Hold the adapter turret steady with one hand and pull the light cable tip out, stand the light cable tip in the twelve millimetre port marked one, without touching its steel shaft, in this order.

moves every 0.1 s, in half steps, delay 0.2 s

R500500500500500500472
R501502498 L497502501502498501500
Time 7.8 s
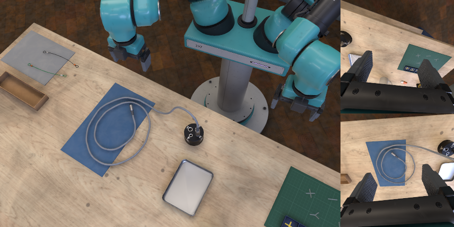C562 R455679393500600499591500459094 L570683348500600500591500458094

R502504494503502497500 L495506502503494503500
R508508486505506493500 L489512506506486507500
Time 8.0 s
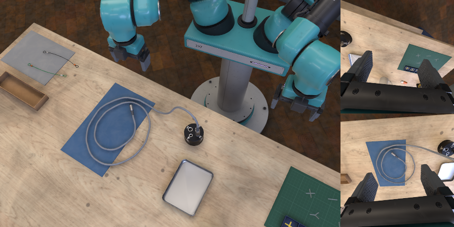C562 R455679393500600499591500459081 L570683348500600501591500459094

R514512478508508490500 L480516511511478511500
R517516470512510486500 L472524514515470515500
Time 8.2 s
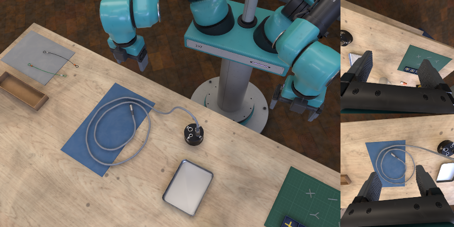C562 R456680392503600501590498457066 L569684348497600503593503463094

R521522461517514481500 L464530518520462519500
R525526452518518477500 L455536520524454525500
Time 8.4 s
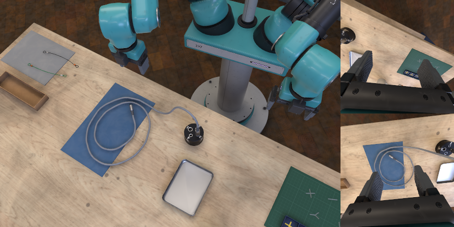C562 R458682389508600505589496454066 L566686350492599507596510474094

R529530445522520474500 L448542521527446529500
R533532442522522473500 L447544523529442529500
